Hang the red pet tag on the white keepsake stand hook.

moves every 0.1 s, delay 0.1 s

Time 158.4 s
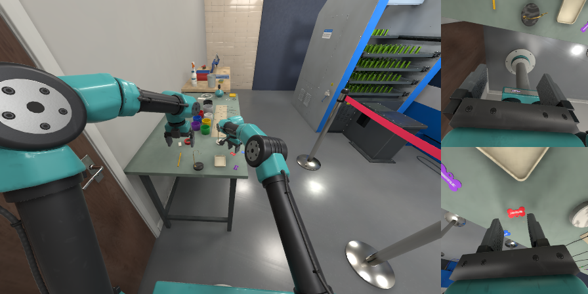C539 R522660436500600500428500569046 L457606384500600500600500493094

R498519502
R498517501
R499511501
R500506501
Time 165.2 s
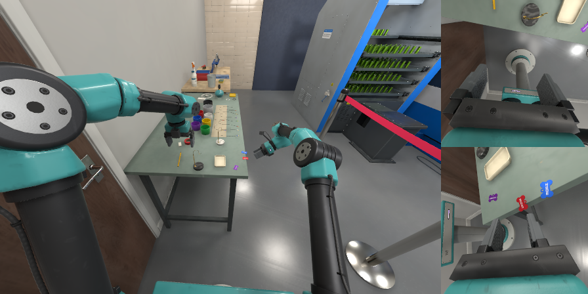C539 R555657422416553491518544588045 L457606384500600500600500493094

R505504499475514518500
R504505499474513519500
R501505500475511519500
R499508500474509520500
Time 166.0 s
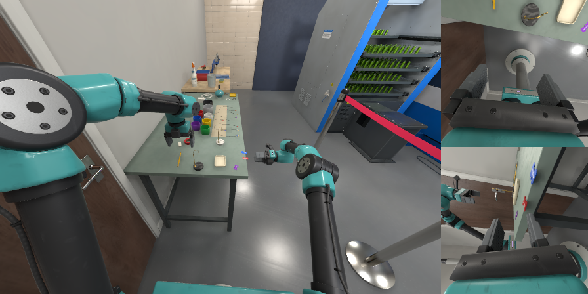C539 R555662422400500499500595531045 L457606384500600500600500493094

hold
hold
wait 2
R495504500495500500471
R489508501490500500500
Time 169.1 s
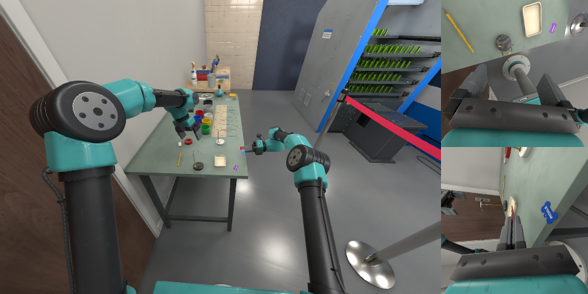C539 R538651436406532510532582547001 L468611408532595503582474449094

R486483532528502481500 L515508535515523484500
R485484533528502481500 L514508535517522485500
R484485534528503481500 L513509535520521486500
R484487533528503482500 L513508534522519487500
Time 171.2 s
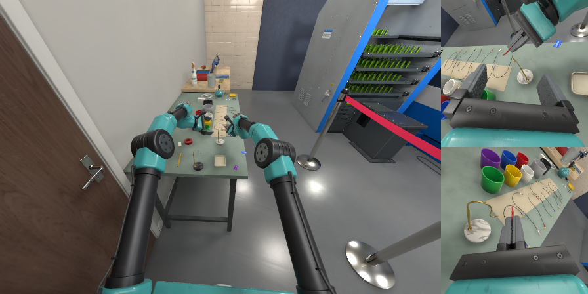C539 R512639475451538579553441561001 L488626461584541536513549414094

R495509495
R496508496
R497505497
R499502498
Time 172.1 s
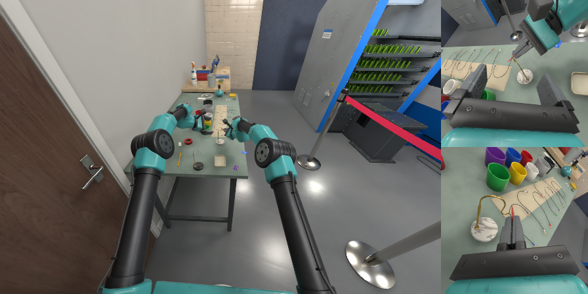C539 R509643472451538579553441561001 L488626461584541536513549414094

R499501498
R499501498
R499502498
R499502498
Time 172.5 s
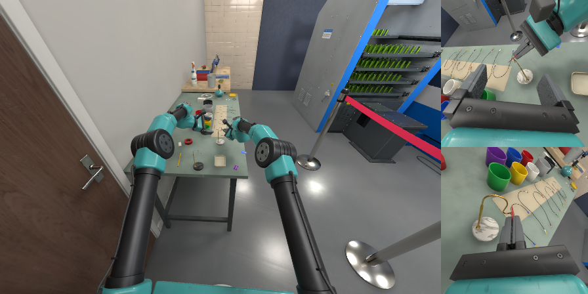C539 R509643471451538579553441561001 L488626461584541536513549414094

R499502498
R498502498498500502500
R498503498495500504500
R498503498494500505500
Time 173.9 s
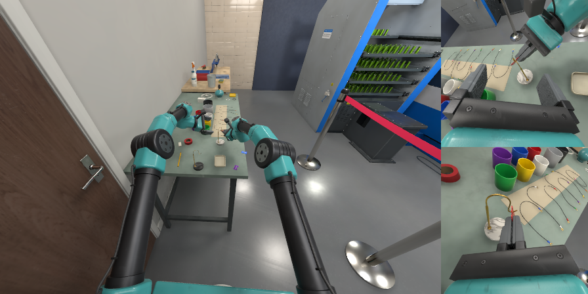C539 R507646470446542572560459569001 L488626461584541536513549414094

hold
hold
hold
hold
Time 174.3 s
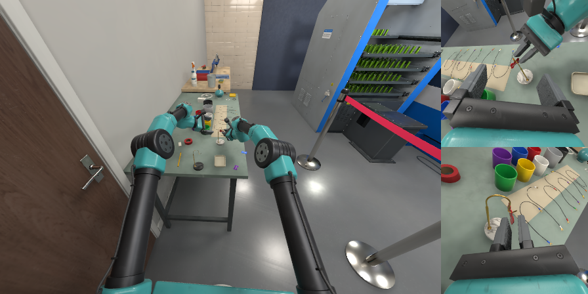C539 R507645470445542572560459569016 L488626461584541536513549414094

hold
hold
hold
R506498494500500500540
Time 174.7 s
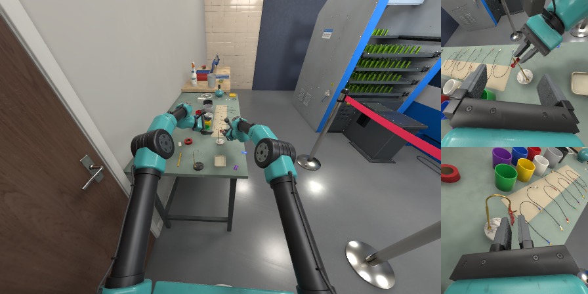C539 R507645470446542572560459569016 L488626461584541536513549414094

R514495488500500500540
R520490484500500500540
R521486481500499500540
R521481481500499500540
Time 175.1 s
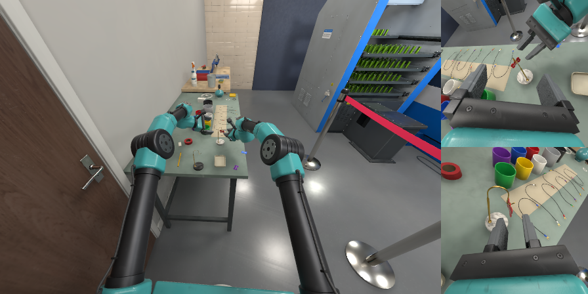C539 R512643465446542573560459569034 L488626461584541536513549414094

R519480483499500500537
R517480485
R513481488
R510484492
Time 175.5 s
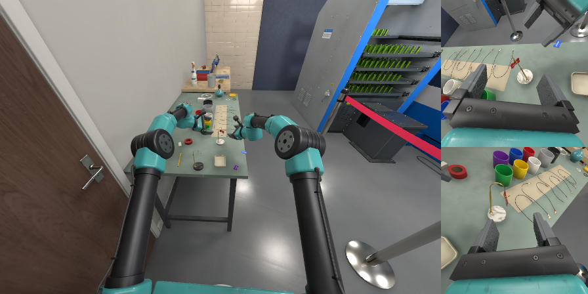C539 R522634457446542572560459569075 L488626461584541536513549414094

R506489495
R503494497
hold
R500500500
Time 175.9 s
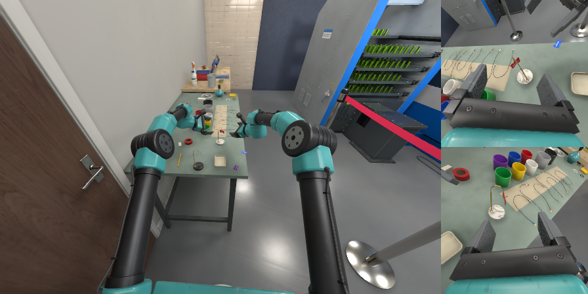C539 R524629455445543572560459569080 L488626461584541536513549414094

hold
hold
hold
hold
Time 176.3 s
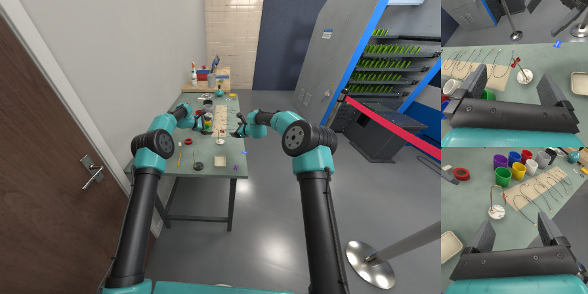C539 R524629455445543572560460569080 L488626461584541536513549414094

hold
hold
hold
hold
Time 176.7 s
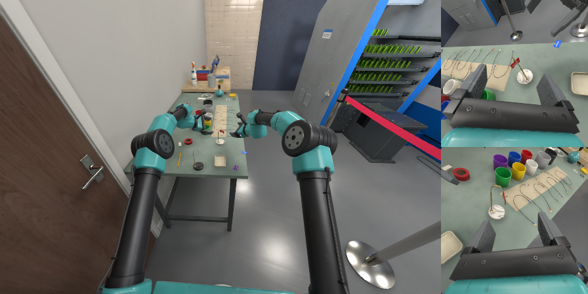C539 R524629455445543572560459569080 L488626461584541536513549414094

hold
hold
hold
hold
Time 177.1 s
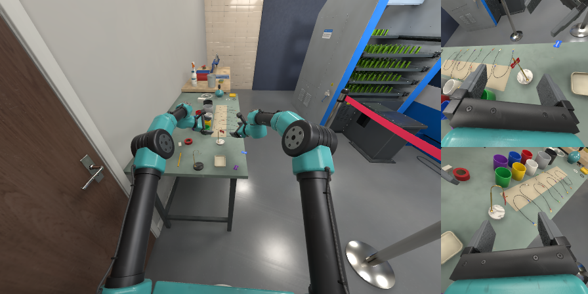C539 R524629455445543572560459569080 L488626461584541536513549414094

hold
hold
hold
hold
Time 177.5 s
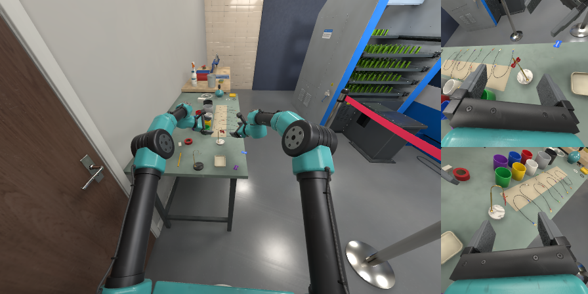C539 R524629455445543572560459569080 L488626461584541536513549414094

hold
hold
hold
hold
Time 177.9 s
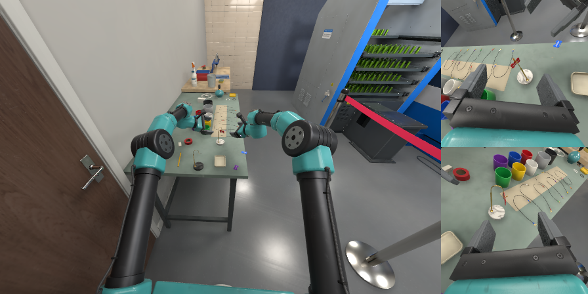C539 R524629455445543572560459569080 L488626461584541536513549414094

hold
hold
hold
hold
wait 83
done
